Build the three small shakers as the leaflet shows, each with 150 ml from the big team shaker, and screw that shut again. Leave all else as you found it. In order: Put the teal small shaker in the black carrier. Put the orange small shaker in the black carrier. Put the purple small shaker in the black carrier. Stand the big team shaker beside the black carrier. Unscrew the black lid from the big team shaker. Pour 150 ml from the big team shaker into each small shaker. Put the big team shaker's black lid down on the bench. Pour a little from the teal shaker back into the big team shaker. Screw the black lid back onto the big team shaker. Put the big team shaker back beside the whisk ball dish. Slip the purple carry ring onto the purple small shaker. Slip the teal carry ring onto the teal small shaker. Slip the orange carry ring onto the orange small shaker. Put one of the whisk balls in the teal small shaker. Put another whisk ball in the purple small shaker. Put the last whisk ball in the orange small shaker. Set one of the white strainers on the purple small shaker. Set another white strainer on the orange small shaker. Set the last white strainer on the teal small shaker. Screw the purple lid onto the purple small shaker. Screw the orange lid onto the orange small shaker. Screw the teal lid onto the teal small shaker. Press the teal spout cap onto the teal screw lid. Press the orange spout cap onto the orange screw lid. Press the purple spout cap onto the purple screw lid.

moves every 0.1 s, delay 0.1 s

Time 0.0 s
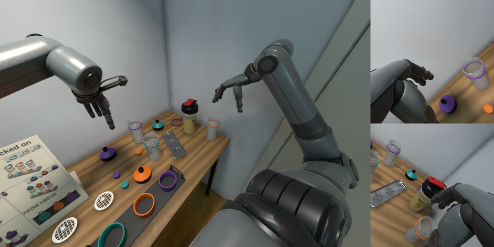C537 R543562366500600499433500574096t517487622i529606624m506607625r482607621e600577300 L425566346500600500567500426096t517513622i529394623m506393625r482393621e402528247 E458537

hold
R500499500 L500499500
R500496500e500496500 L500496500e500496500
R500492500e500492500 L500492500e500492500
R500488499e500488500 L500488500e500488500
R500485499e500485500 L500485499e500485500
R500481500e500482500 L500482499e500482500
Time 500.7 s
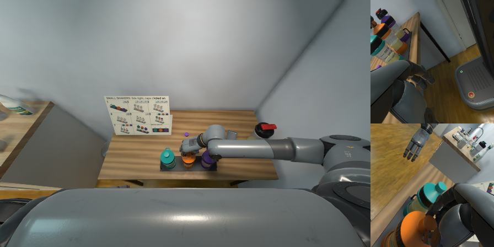C558 R504661304498600500400498501018t516528623i525566625m506560624r486543556e608582278 L409695255500600500403500475080t517502624i528405625m506405625r483404621e374565226 E500558

Rt500499500i500501500m500501500
hold
Rt500499500i500502500m500502500
Rt500499500i500502500m500502500
Rt500497500i500504500m500504500
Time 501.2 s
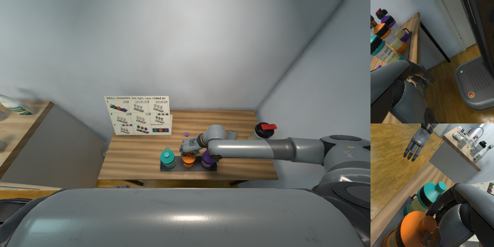C558 R504661303499600500400499501023t516525623i525568625m506562624r486543556e608582277 L410695255500600500403500475080t517502624i528405625m506405625r483404621e374565226 E500558

Rt500491500i501508499m500514500r500499504
Rm500514500r500498506
Rt501495500m500509500r500498508
hold
Rr500500504
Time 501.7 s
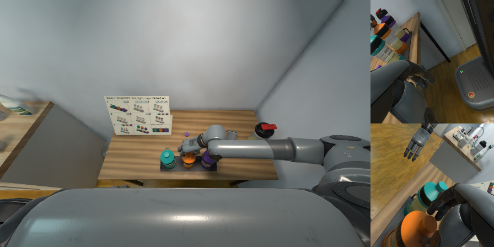C558 R504662303499600500400499501042t516517623i526576624m506576624r487540562e608582277 L410695255500600500403500475080t517502624i528405625m506405625r483404621e374565226 E500558

hold
hold
hold
hold
hold
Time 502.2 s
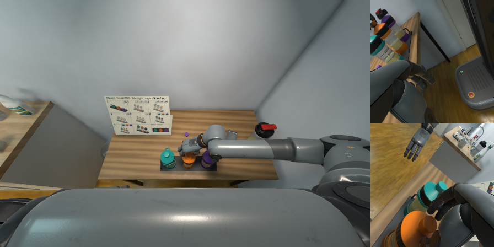C558 R504662303499600500400499501043t517517623i526577624m506576624r487540566e608582277 L410695255500600500403500475080t517502624i528405625m506405625r483404621e374565226 E500558

R500497500
R500494500
R500489500
R500486499
R500489500
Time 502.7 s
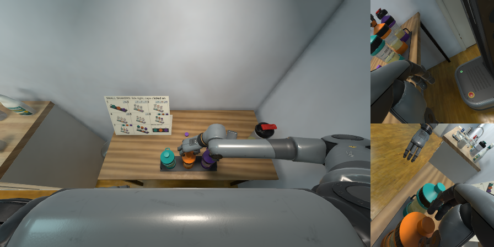C558 R504659303499600500400499501043t517517623i526577624m506576624r487540566e608581278 L410695255500600500403500475080t517502624i528405625m506405625r483404621e374565225 E500558

hold
hold
R500504514499504500500t500498500i500501500m500502500
R499509528499508500500t500497500i500503500m500504500
R499517536500510500500
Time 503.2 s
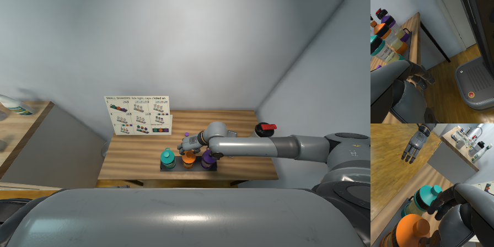C558 R504657306499600500400499503043t517517623i526577624m506576624r487540566e608580279 L410695255500600500403500475080t517502624i528405625m506405625r483404621e374565226 E500558

R499525540501511499500
R499528541500511500500
R499530541500511500500
R499531540501511500500
R499532539501512500500
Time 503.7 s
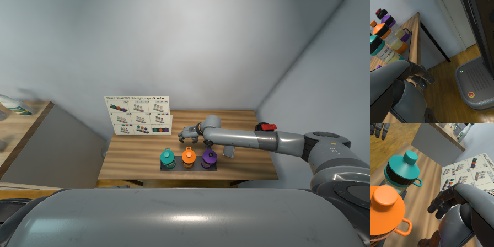C558 R504670327499600499403500523049t517514623i527579624m506580624r487540566e599587283 L410695255500600500403500475080t517502624i528405625m506405625r483404621e374565225 E500558

R499532539501512500500
R499532539501511500500
R499533538501511499500
R499533536500510499500
R499528527501508500500
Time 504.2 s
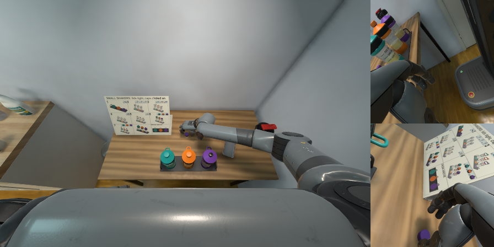C558 R503688349500600499410500543049t517514623i527579624m506580624r487540566e583596287 L409695255500600500403500475080t517502624i528405625m506405625r483404621e374565225 E500558

R499522518501505500500
R500513508
R501504503501501500500
R501501500
hold
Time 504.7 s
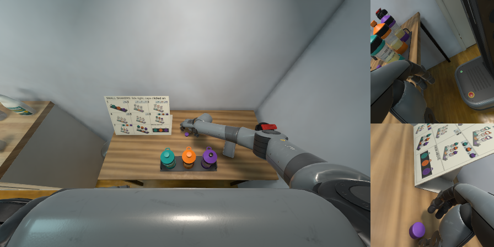C558 R503697358500600500414500551049t517514623i527579624m506580624r487540566e571599290 L410695255500600500403500475080t517502624i528405625m506405625r483404621e374565225 E500558

R499501500
R497511501
R495520502
R496518501
R498512500
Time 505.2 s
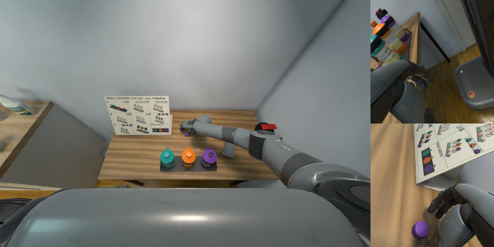C558 R502702358500600500414500551049t517514623i527579624m506580624r487540566e566600291 L409695255500600500403500475080t517502624i528405625m506405625r483404621e374565226 E500558

R500508500
R501506500
R501506500
R501506500
R499504500
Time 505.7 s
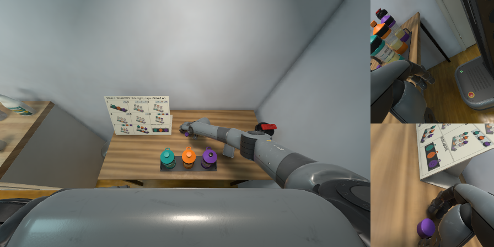C558 R501707358500600500414500551049t517514623i527579624m506580624r487540566e559601291 L409695255500600500403500475080t517502624i528405625m506405625r483404621e374565226 E500558

hold
hold
Rt500501501
Ri500501501
R501501500
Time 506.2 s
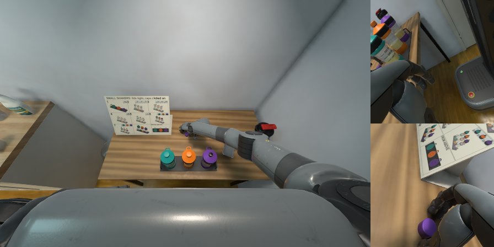C558 R501707358500600500414500551049t517513623i526579624m506580624r487540566e558601291 L410695255500600500403500475080t517502624i528405625m506405625r483404621e374565226 E500558

R501501500
R501501500
hold
hold
Rt500506500i499494500m500495501
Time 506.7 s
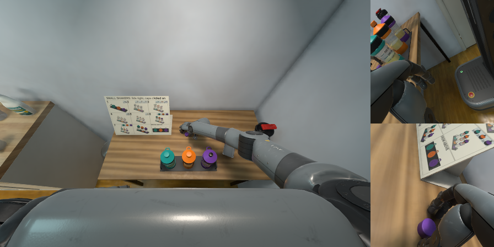C558 R501707358500600500414500551049t517514624i526579625m506580624r487540566e558601291 L410695255500600500403500475080t517502624i528405625m506405625r483404621e374565226 E500558

Rt500511500i499488500m500490501
Rt500512499i499487499m500488500
Rt500512499i499486499m500487499
Rt500512500i499493500m500488500
Rt500505500i500501500m500495500
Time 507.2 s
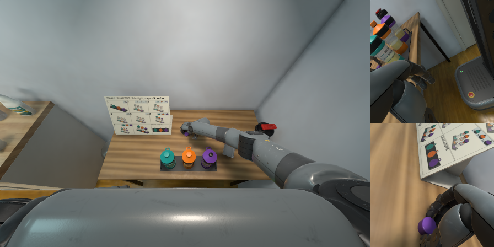C558 R501707358500600500414500551027t517523624i525566625m506567625r487540566e558601291 L410695255500600500403500475080t517502624i528405625m506405625r483404621e374565226 E500558

Rt500502499i500498499
Rt501514495i499490497m500496497r500500499
Rt503527491i499483495m500489495r500500497
Rt504536486i498479493m500485493
Rt505535486m500487494r500500497
